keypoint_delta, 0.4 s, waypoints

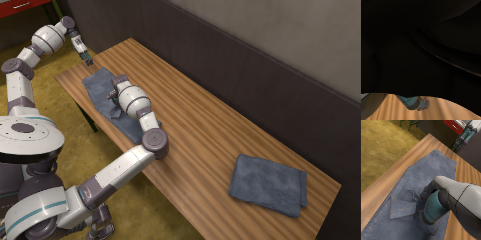R -354 1060 811, 20 96 -20, -68 28 67, 21, tips 21 38 152, 30 79 154, 6 79 154. L -664 994 1187, 1 100 0, -71 1 70, 68, tips 22 -14 153, 30 -102 155, 6 -103 155. Base. Camera 1102, 3 83 56, 100 -3 0

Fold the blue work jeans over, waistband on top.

R502493498489514511444504556t500484501i500514500m500514500 L500500500496500503503500497t500500500i500500500m500501500
